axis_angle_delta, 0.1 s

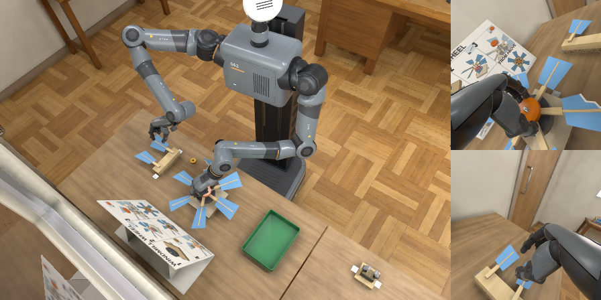R 414 -330 173, 36 -11 -93, 14 -98 16, 17, tips 17 22 124, 25 67 125, 6 44 75, -13 40 67. L 504 -35 95, 0 -1 -100, -79 61 -1, 50, tips 17 -12 124, 26 -78 125, 6 -79 125, -13 -41 63. Base. Camera 948 499 1397, -42 -36 -83, -52 85 -10

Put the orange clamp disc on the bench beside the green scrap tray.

right position: 0.0 0.0 0.0; gripper: 1.6; thumb: 0.0 0.1 -0.1; index: 0.0 0.0 -0.1; middle: 0.0 0.0 0.0; ring: 0.0 0.0 -0.1
left position: 0.0 0.0 1.1; rotation: -0.51 -0.86 0.05 0.1; gripper: 3.5; thumb: 0.1 -1.3 -0.1; index: -0.1 0.7 -0.1; middle: 0.0 0.7 -0.1; ring: 0.0 0.0 -0.3
base: 0.0 0.0 0.0
